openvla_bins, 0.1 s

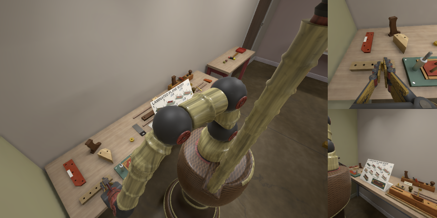R -321 400 801, -60 7 80, 67 -49 55, 6. Base. Camera 914, 2 -72 -69

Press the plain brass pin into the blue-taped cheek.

142 120 127 128 128 128 0 128 128 128
